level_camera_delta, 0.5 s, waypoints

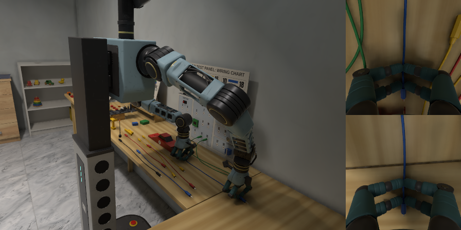R 285 600 781, -2 100 3, 84 0 54, 0, tips 19 -6 110, 19 7 109, -19 9 108, -19 -9 108. L 79 600 1062, 2 100 -2, -78 0 -63, 0, tips 19 6 110, 19 -8 110, -19 -9 108, -19 9 108. Base. Camera 593, 2 31 95, 100 -5 0

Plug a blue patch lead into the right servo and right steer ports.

R470430540499475499500t500503498i500496498m500497499r500503499 L490430510501525501500t500497498i500504497m500502499r500497499 B500499500
